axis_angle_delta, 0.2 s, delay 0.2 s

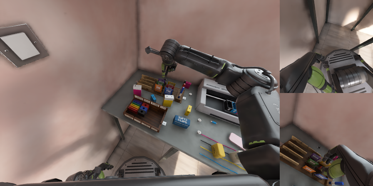R 582 -174 983, 0 0 -100, 87 -49 0, 14, tips 15 32 125, 24 61 125, 6 61 126, -10 40 66, -21 39 60. L 109 187 555, -40 -54 -74, -85 -8 52, 96, tips 15 12 123, 21 -106 124, 4 -106 125, -13 -107 122, -28 -104 102. Base. Head -2 48. Camera 100 -2 1343, 67 -2 -74, -3 -100 0

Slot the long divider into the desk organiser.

right position: 1.0 -0.1 0.4; rotation: 0.88 -0.44 0.19 0.1; thumb: 0.0 0.0 0.0; index: 0.0 0.0 0.0; middle: 0.0 0.0 0.0; ring: 0.0 0.0 0.0; little: -0.1 0.0 0.0
left position: 0.0 0.0 0.0; rotation: 0.92 -0.38 0.01 0.1
base: 0.0 0.0 0.0
